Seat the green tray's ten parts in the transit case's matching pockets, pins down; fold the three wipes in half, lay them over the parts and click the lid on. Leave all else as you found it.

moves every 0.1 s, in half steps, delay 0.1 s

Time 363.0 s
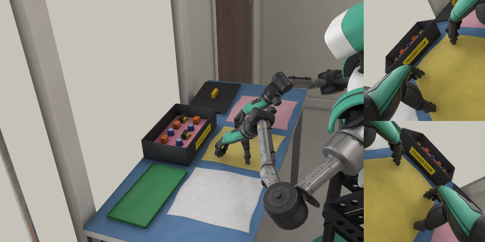C529 R551707591499600500402499519071t515509626i520593627m504597625r487599622l472598605e639685638 L532707548499600501578502437087t515503625i521400626m504402625r488401621l472401605e552678448

R500502500t500485498i501506498m500502500 L500502500t500502499i500501499
R500504500l500499500 L500504500t500496501i500499500m500501500
R500506500l500501500 L500506500t500489501i500503501m500503500
R500506500 L500506500t500500499i500501500m500499500
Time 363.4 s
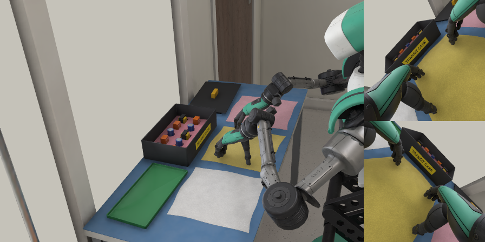C529 R551708591499600500402499519087t515496624i521598625m504598625r487599622l472597606e640685638 L532708548499600501578502437087t515503625i521400626m504402625r488401621l472401605e552678448

R500506500l500500501 L501508498t500504499
R500506500l500501500 L501508498m500498500
R500508500 L501508498t500506499
R500508500l500501500 L501510498t500507499
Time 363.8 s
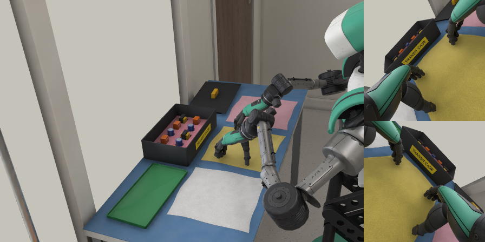C529 R551709591499600500402498519088t515495624i521598625m504598625r487599622l472598605e640685637 L531709548499600501578502437084t515500625i521402626m504402625r488401621l472401605e553678448

Lt500508498
L504508498
Lt500509498
Lt500509498
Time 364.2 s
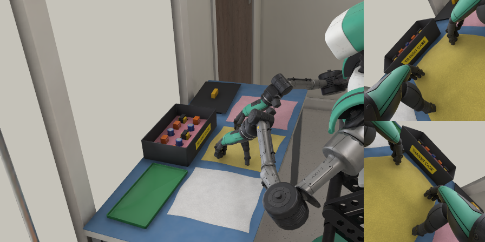C529 R551709591499600500402499519088t515495624i521598625m504598625r487599622l472597606e640685637 L531709548499600501578501437085t515502625i521402625m504402625r488401621l472401605e553678448

L501506498t500509498
Rm500501500
Rt500504500i500496500m500498500r500498500l500497501 Lt501499500i500502500m500502500r500503500l500498499
Rt500506500i500493500m500495500r500495500l500495502 Lt500491501i500505500m500505500r500505500l500499500
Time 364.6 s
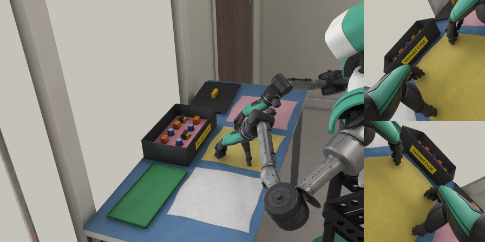C529 R551709591499600500402499519088t515495624i521598625m504598625r487599622l473597606e640685637 L531709548499600501578502437093t515509623i521402625m504401625r488401621l472401605e553678448

Rt500507500m500494500r500495500l500495502 L501506498t500490501r500505500
Rt500508501i500493501r500495500l499494501 Lt500490501i500504500m500505500r500505500l500501501
Rt500503501i500493501m500494501r500495500l499495500 Lt500496501i500504500m500505500r500505500l500504502
R500506500i500494500m500494500r500495500 Li500504500m500505500r500505500l500504502
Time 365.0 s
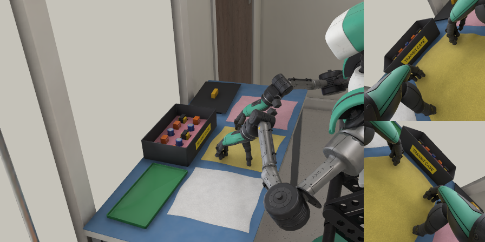C529 R551709591499600501402498519080t515497624i521589626m504595625r488593621l473587610e640685637 L532709547499600501578501437083t515505624i521408625m504405625r488408621l472401605e553678448

Rr500495500l500500499 Li500504500m500506500r500505500
Rt500502500i500496499m500495500r500495500l500497500 L499508502i500504500r500505500l500504502
Ri500495500m500495500r500495500l500495500 L500508500t500496501i500505500m500506501r500505500l500504502
Ri500495500m500495500r500495500 Lr500505500l500504502
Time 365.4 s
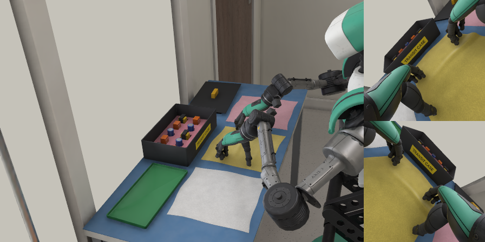C529 R551709591499600500402499519076t515497624i521583625m504591625r488587621l472583609e640685637 L532709548499600501578502437083t514507623i521411625m504408625r488414621l472406607e553678448

Ri500495501r500495500l500496500 L501506498t501496501i500505500r500505500l501504501
Ri500495500m500495500r500495500l500495500 Li500505500m500505500r500505500l500505501
R500508500m500495501r500495500l500495500 Li500505500r500505500l500506500
Rm500495501r500495500l500495500 L500508500i500505500r500505500l500506500
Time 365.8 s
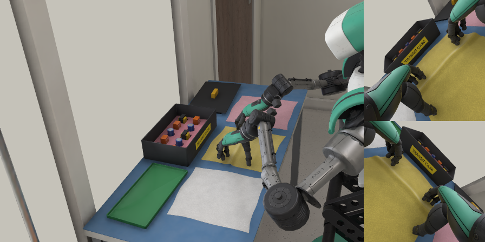C529 R551709591498600500402498519072t515496624i521581626m504586625r488581621l472577609e640685637 L532709548498600501578502437079t514507624i521417625m504409625r488420621l472412609e553678448

Ri500495500m500495501r500495500l500495500 Li500505500m500505500r500505500l500505500
Ri500495500m500495500r500495500l500495500 Lt501497501m500505500r500505500l500505500
R503506500i500495500m500495500r500495500l500495500 Lm500505500r500505500l500505500
R503508500i500495500m500499500r500495500l500495500 Li500505500m500505500r500505500l500505500
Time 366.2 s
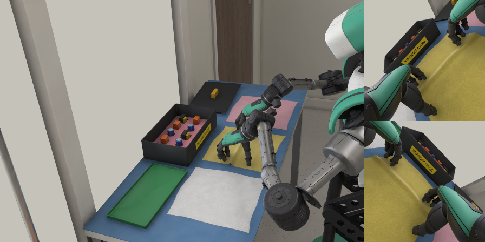C529 R551709591498600501402498519069t515496624i521576625m504585625r488574621l472571609e640685637 L532709548498600501578502437077t514507624i521419626m504412625r488426621l472420609e553678448

Ri500495500r500495500l500495500 Lt501497501m500505500r500505500l500505500
Ri500495500r500495500l500495500 Lm500505500r500505500l500505500
Ri500494500r500495500l501494500 L501506498t501498501i500505500m500505500r500505500l500505500
Rt500504501i500498500r500502500l500501500 Lm500505500r500505500l500505500
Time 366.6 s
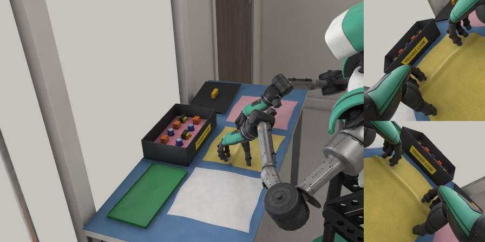C529 R551709591498600501402498519067t515497624i521574626m504584625r488568621l472564609e640685637 L531709548498600501578502437074t514507624i521421626m504416625r488433621l472426609e553678448

R503506500t501515501i499493498m500497499r500506500l500511500 L501508498i500505500m500505500r500505500l500505500
Rt501528500i499487497m500493499r500506500l500512500 Lt501500500i500506500m500505500r500505500l500505500
Rt502537497i499482495m500491498 Lm500505500r500505500l500505500
Rt502536497i500487497m500492499r500499500l500501500 Li500507500m500505500r500505500l500505500
